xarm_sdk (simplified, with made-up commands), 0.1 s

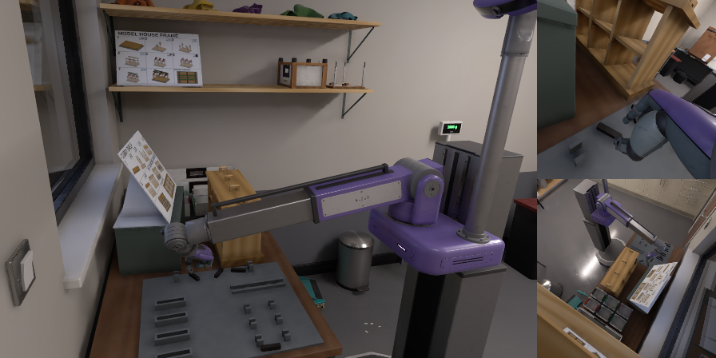R 740 -199 59, 12 -23 -97, -87 -49 0, 10, tips 15 27 122, 15 68 123, 6 36 87, -9 31 78, -18 32 70. Base. Camera 821 924 757, -27 -91 -31, -96 28 3
arm.set_servo_cartesian([739.9, -198.9, 59.4, 179.8, -14.9, -60.8])
arm.set_gripper_position(87)
arm.move_thumb(15.3, 27.5, 122.3)
arm.move_index(15.2, 67.7, 122.9)
arm.move_middle(6.3, 36.3, 86.9)
arm.move_ring(-8.9, 31.4, 78.5)
arm.move_little(-18.4, 31.9, 70.2)
base.move(0.0, 0.0, 0.0)

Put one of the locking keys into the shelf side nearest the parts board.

arm.set_servo_cartesian([739.9, -198.6, 54.4, 179.8, -14.9, -60.8])
arm.set_gripper_position(90)
arm.move_thumb(15.4, 27.4, 122.3)
arm.move_index(15.4, 67.9, 123.1)
arm.move_middle(6.3, 36.7, 86.9)
arm.move_ring(-8.9, 31.0, 77.9)
arm.move_little(-18.0, 32.1, 70.7)
